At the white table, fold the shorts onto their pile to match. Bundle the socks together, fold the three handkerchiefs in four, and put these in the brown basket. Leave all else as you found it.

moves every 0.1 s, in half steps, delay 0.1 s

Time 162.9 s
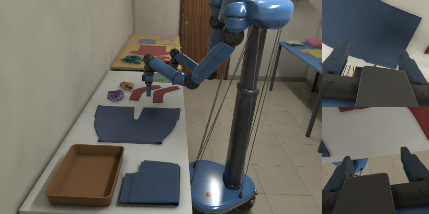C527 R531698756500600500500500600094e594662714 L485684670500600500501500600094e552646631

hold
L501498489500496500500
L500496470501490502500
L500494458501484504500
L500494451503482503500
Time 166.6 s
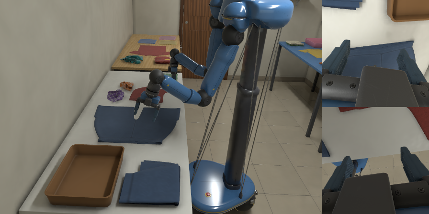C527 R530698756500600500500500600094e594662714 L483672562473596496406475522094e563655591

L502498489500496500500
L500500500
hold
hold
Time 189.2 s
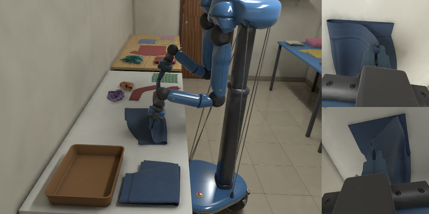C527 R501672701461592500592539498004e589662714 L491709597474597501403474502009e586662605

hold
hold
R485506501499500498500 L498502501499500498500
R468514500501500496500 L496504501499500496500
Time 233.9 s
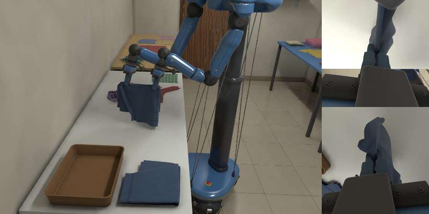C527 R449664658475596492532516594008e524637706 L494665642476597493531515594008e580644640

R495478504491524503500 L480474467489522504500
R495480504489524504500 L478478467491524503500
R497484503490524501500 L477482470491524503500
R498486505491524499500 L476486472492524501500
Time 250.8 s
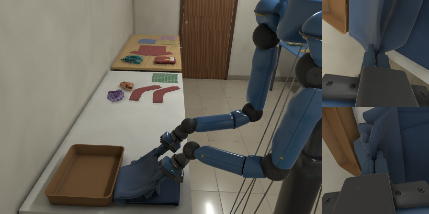C527 R499706526433574501574567497007e615649540 L498705478433574501574567497008e605648437

R525512500500500506500 L525514498500500506500
R525514500500500506500 L525514500501500508500
R527516499501500508500 L527516499499498509500
R530516500501500510500 L529516499499498509500
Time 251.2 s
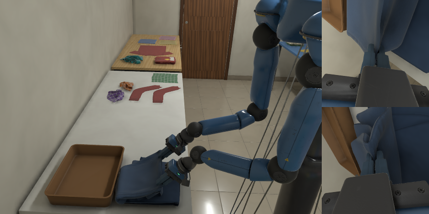C527 R505709526429571501571571497007e622649542 L503709478429570501570571497008e610649435

R532516500501500508500 L531516498501500508500
R530516500500500506500 L531516498501500508500
R530518500500500506500 L529518499500500506500
R527518499500500506500 L527516499499500504500
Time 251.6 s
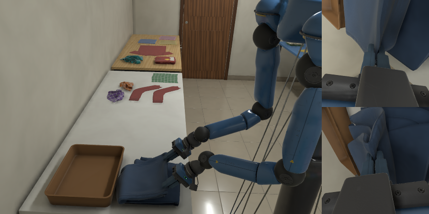C527 R511712526425566501566575497007e628648543 L510712478425566501566575497008e614649432

R525516500500500506500 L525516500499500504500
R523512500 L523514499500500506500
R523512500499500504500 L521512499
R519512500 L521512499499500504500
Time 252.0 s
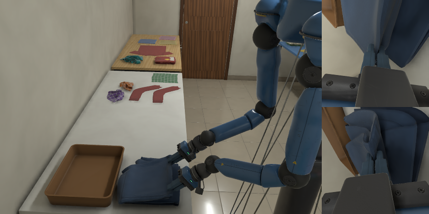C527 R517716526423563501563577497007e633647545 L515716477422563501563578497008e617649429

R517510500501500504500 L519510500
R511504501 L511506501501500502500
R504502501
hold
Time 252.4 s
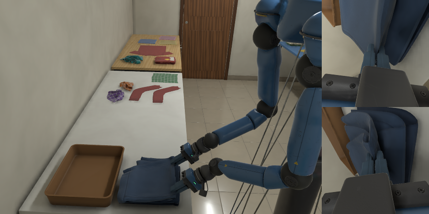C527 R520718526421562501562579498007e635646546 L518718478421561501561579497008e618649428

hold
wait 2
R501498502
R501498504500502500500
hold
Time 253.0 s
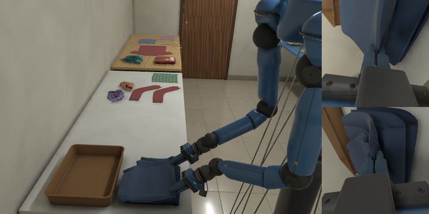C527 R520718526421562501562579498007e635646546 L518718478421561501561579497008e618649428

hold
R488490502499500498500 L490488497499500496500
R477478501500500494500 L478478499500500494500
R473472501501500491500 L473474501499500492500
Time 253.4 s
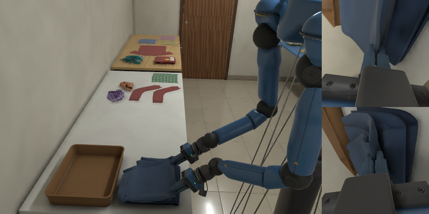C527 R519717526422562501562578497007e634647546 L517717478422562501562578497008e618649428

R473474501499500492500 L472472499499500492500
R473472501499500492500 L472472499499500492500
R473470501501500491500 L472472499499500492500
R471470501501500491500 L472470499499498492500
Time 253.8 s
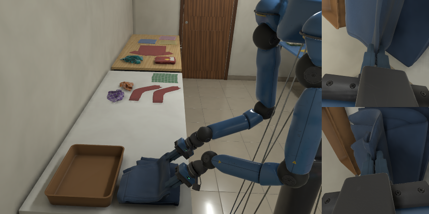C527 R513711526426567501567574497007e630647544 L511711478426567502567574497008e616649430

R469468502499500492500 L470468500499498492500
R469468502499502492500 L468468500499500492500
R467466503501502491500 L466466501499500490500
R466464501501500489500 L466464499499500490500
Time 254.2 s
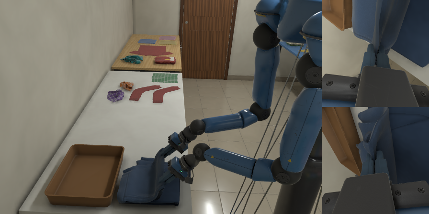C527 R506704526431572501572569497007e624648542 L505704478430572501572570497008e611649434

R466462501501500489500 L466462499501500489500
R465460502501500489500 L466460499501498489500
R465458502501500489500 L466458499499498490500
R465456502500500487500 L466456499498500488500
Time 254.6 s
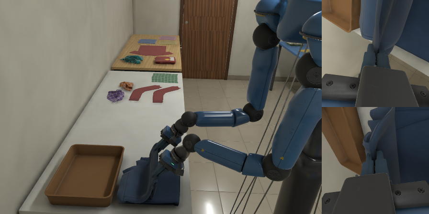C527 R499696526437578501577563497007e614649540 L497696478437577501577563497008e604648438

R466454501500502487500 L466454499500500487500
R465452502500502487500 L466454499500500487500
R465452502500500487500 L466454499498500488500
R465452502500500487500 L464452500498500488500
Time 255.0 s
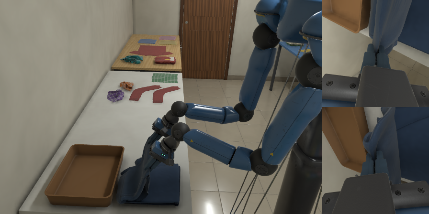C527 R491686527444583501583556497007e602648538 L489686478444583501583556497008e593646442

R465452503500500487500 L464450500500500487500
R465450503500500487500 L464450500500498487500
R466452501500500487500 L466452499500498487500
R466452501501500489500 L468452500499500490500
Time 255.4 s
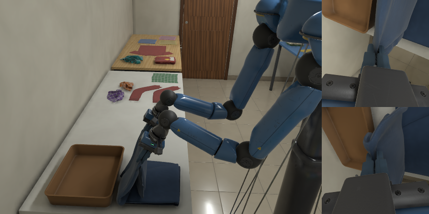C527 R483676527453588500588547497007e587644537 L481676478453588501588547497007e581642447

R466452501501500491500 L468452498499500490500
R469452502501502491500 L468452498499500490500
R469452502501502491500 L468452500499500492500
R469456502501500491500 L470456500500500494500
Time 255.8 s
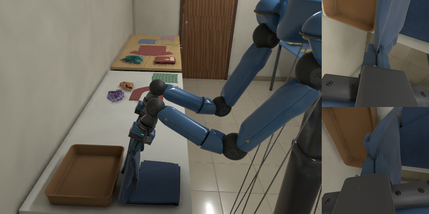C527 R475665527460592500592540497007e574639535 L474665478460592501592540496007e569635450

R469462502500500494500 L470462500500500494500
R466470501501500496500 L466470499500500494500
R465478502501500496500 L462478500499498496500
R460486501 L460486499
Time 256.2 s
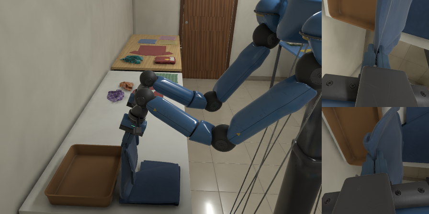C527 R468657527465594500594535497007e563632535 L466657478465594501594535496007e558628452

R458494502 L460494499500500500500
R458498502 L460498499
R460500501 L458500500
R460500501 L460500499
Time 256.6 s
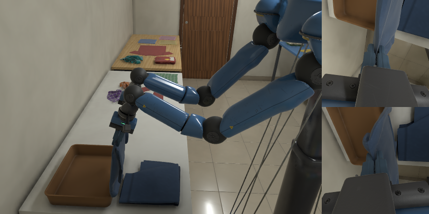C527 R459656527466594500594534497007e554625534 L457656479466594501594534497007e551621453

R463500502 L462500500
R463500502 L462500500
R465500502 L466500499
R479500501 L478500499
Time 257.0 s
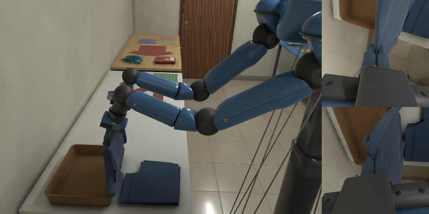C527 R450656527466594500594534497007e547618534 L448656479466594501594534497007e544612454

hold
hold
R503498501
hold
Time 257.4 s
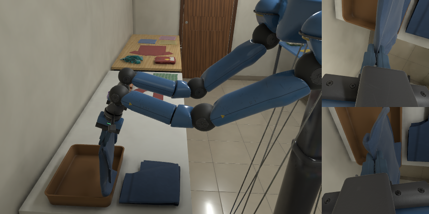C527 R447656527466594500594534497007e545616534 L445656479466594501594534497007e542609455

hold
hold
hold
hold
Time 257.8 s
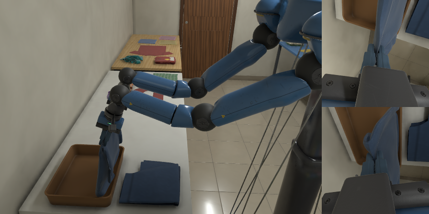C527 R447656527466594500594534497007e545616534 L446656479466594501594534497007e542609455

hold
hold
hold
hold
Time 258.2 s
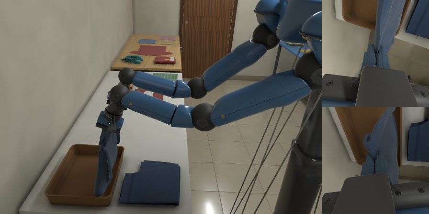C527 R447656527466594500594534497007e545616534 L446656479466594501594534497007e542609455

hold
hold
hold
hold
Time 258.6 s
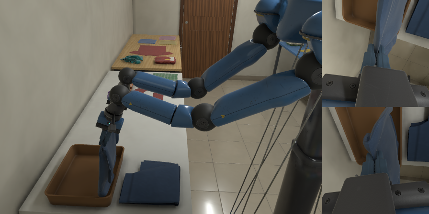C527 R447656527466594500594534497007e545616534 L445656479466594501594534497007e542609455

hold
hold
hold
hold
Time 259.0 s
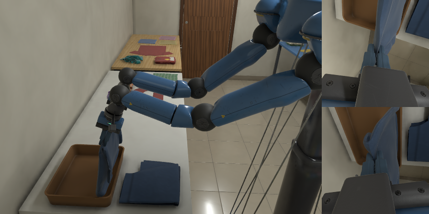C527 R447656527466594500594534497007e545616534 L446656479466594501594534497007e542609455

hold
hold
hold
hold
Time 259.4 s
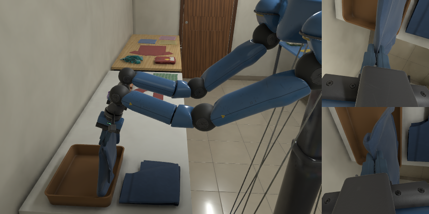C527 R447656527466594500594534497007e545616534 L446656479466594501594534497007e542609455

hold
hold
hold
hold
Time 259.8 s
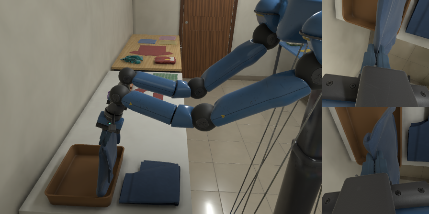C527 R447656527466594500594534497007e545616534 L446656479466594501594534497007e542609455

hold
hold
hold
hold
